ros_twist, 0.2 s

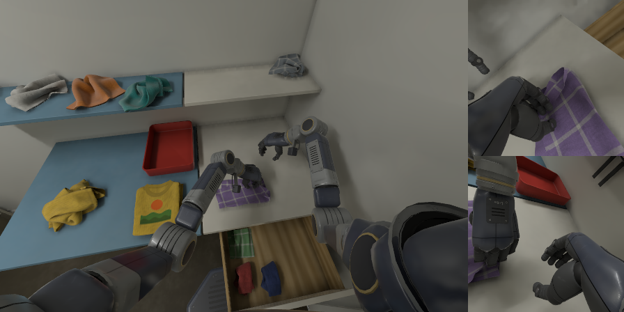R 557 -250 876, 0 5 -100, 65 76 3, 40, tips 15 19 124, 21 74 125, 4 74 125, -12 75 121, -28 76 109. L 473 -159 780, 0 -1 -100, -3 100 -1, 13, tips 15 -33 124, 21 -61 126, 4 -61 125, -13 -61 121, -28 -64 109. Base. Head -10 52. Camera 113 -19 1491, 60 -10 -79, -17 -98 0

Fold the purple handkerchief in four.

right_twist: {linear: {x: 0.000, y: 0.000, z: 0.000}, angular: {x: 0.00, y: 0.00, z: 0.00}}
right_gripper: {position: 0.040}
right_thumb: {thumb_x: 0.000, thumb_y: 0.000, thumb_z: 0.000}
right_index: {index_x: 0.000, index_y: 0.000, index_z: 0.000}
right_middle: {middle_x: 0.000, middle_y: 0.000, middle_z: 0.000}
right_ring: {ring_x: 0.000, ring_y: 0.000, ring_z: 0.000}
right_little: {little_x: 0.000, little_y: 0.000, little_z: 0.000}
left_twist: {linear: {x: -0.002, y: 0.001, z: -0.007}, angular: {x: 0.00, y: 0.00, z: 0.00}}
left_gripper: {position: 0.014}
left_thumb: {thumb_x: 0.000, thumb_y: 0.000, thumb_z: 0.000}
left_index: {index_x: 0.000, index_y: 0.000, index_z: 0.000}
left_middle: {middle_x: 0.000, middle_y: 0.000, middle_z: 0.000}
left_ring: {ring_x: 0.000, ring_y: 0.000, ring_z: 0.000}
left_little: {little_x: 0.000, little_y: 0.000, little_z: 0.000}
cmd_vel: {linear: {x: 0.000, y: 0.000}, angular: {z: 0.00}}
head: {pan: 0.00, tilt: 0.00}
